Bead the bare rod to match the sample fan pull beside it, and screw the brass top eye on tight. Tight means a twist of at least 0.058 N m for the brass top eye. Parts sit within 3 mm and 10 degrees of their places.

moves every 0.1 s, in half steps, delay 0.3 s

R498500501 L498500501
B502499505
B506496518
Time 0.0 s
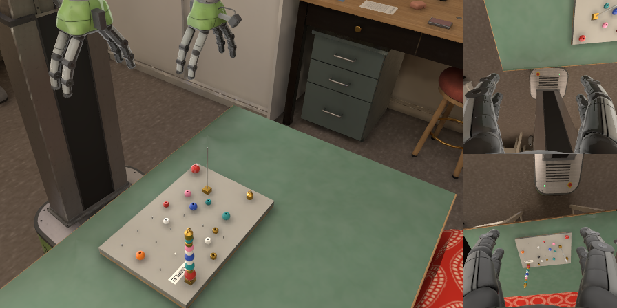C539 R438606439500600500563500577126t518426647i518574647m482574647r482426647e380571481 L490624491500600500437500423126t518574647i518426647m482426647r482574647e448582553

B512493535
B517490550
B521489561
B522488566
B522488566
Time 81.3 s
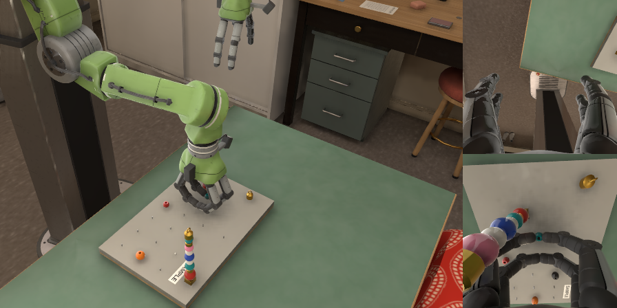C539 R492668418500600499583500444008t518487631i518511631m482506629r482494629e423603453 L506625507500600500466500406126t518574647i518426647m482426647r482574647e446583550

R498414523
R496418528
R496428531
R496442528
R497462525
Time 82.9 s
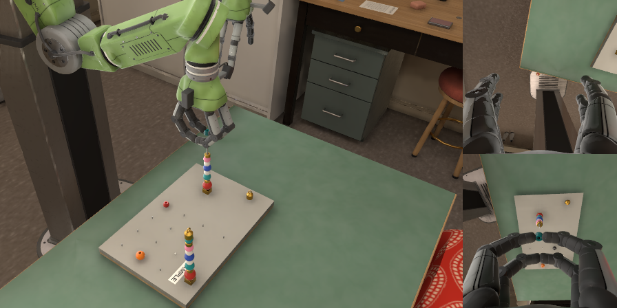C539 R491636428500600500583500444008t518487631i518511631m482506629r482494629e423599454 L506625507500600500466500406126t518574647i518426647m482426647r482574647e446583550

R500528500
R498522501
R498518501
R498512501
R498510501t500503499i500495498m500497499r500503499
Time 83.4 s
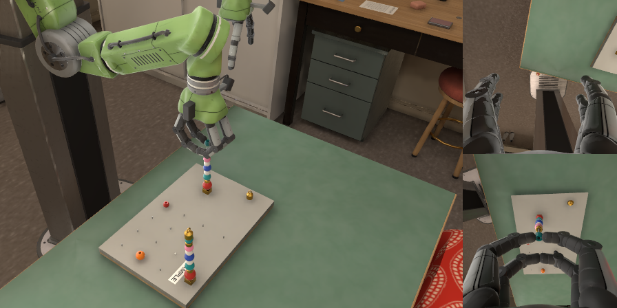C539 R491643428499600500583500444008t518487631i518511631m482506629r482494629e422601455 L506625507500600500466500406126t518574647i518426647m482426647r482574647e446583550

R498510501t500501500i500498500m500499500r500501500
R498510501t500499500i500501500m500501500r500499500
R497508499t500499500
R498506501t500498499i500502499m500502499r500498499
R498502501t500497499i500502499m500503499r500497499
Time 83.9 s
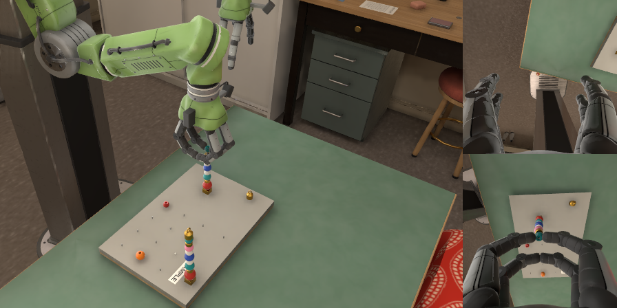C539 R491647428500600500583500444009t518487631i518512631m482506630r482493630e421601455 L506625507500600500466500406126t518574647i518426647m482426647r482574647e446583550

Rt500494499i500506499m500508500r500492500
Rt500496500i500505500m500509501r500491501
Rt500499500m500508501
Rr500496501
R498496501
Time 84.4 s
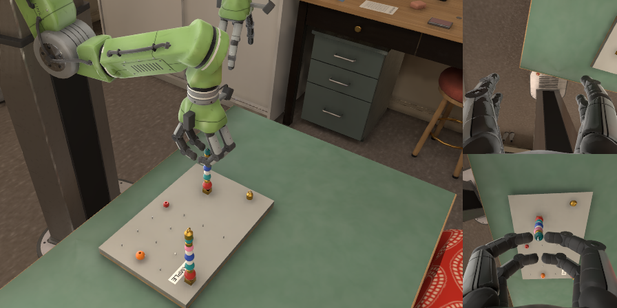C539 R491648428500600500583500444020t518481630i518516630m482513630r482486629e421602455 L506625507500600500466500406126t518574647i518426647m482426647r482574647e446583550

R498488501
R498478501
R498476501
R498480501
R498488501
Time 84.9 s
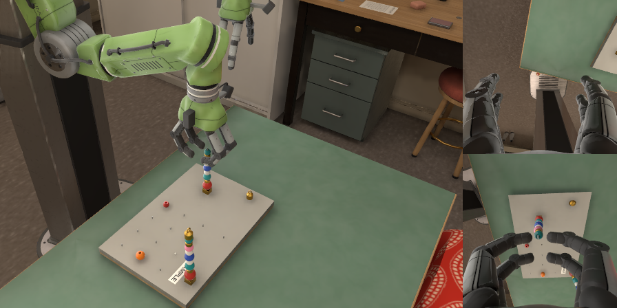C539 R491645428500600499583500444020t518482630i518518630m482518630r482483630e421601455 L506625507500600500466500406126t518574647i518426647m482426647r482574647e446583550

hold
hold
hold
hold
Rt500498503i500502503m500503503r500497503
Rt500486511i500514511m500514511r500486511
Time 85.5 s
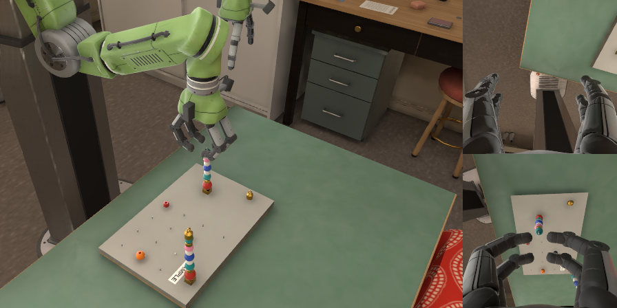C539 R491643428500600500583500444020t518482630i518518630m482518630r482483630e422601455 L506625507500600500466500406126t518574647i518426647m482426647r482574647e446583550

Rt500466518i500534518m500534518r500466518
Rt500453514i500544514m500544514r500456514
Rt500460505i500539506m500539506r500461506
Rt500475498i500527498m500526499r500474499
Rm500514498r500486498
hold
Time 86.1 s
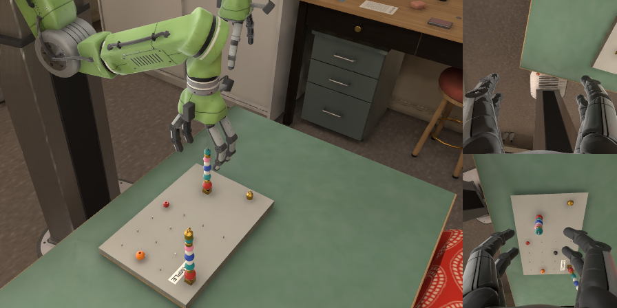C539 R491643428500600500583500444108t518436649i518560649m482560649r482440649e422601455 L506625507500600500466500406126t518574647i518426647m482426647r482574647e446583550

hold
Ri500501500
R500500500500496500500t500511500i500494500m500494500r500506500
R502500499500488500500t500513500i500488500m500488500r500511500
R506500499500480500500t500512500i500488500m500488500r500511500
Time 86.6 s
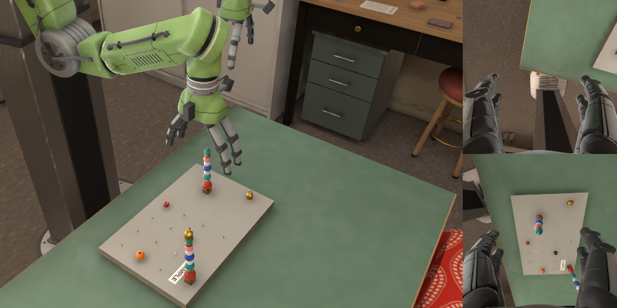C539 R491643428500600500583500444126t518426646i518574646m482574647r482426647e422601455 L506625507500600500466500406126t518574647i518426647m482426647r482574647e446583550

R511502498500470500500t500508500i500489500m500489500r500510500
R515504498500460500500t500506500i500488500m500489500r500511500
R517504497502454499500t500505500i500488500m500489500r500511500
R518504496502452499500t500504500i500488500m500489500r500510500
R520504497499450498500t500506500i500488500m500489500r500510500
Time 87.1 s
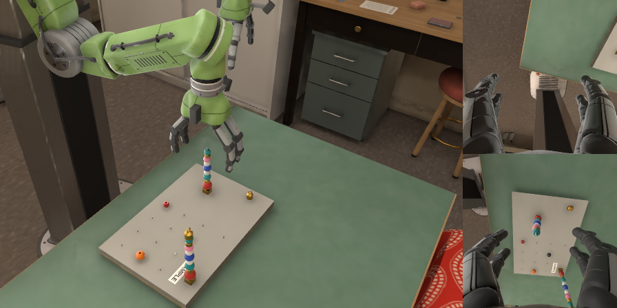C539 R494643427499600500593500464099t518442647i518558647m482558647r482441647e424600454 L506625507500600500466500406126t518574647i518426647m482426647r482574647e446583550

R520504497499448498500t500507500i500488500m500489500r500511500
R521504499500450500500t500508500i500488500m500489500r500511500
R519504500500450500500t500508500i500488500m500488500r500511500
R519504500500450500500t500508500i500488500m500488500r500512500
R519504500499450498500t500508500i500488500m500488500r500512500
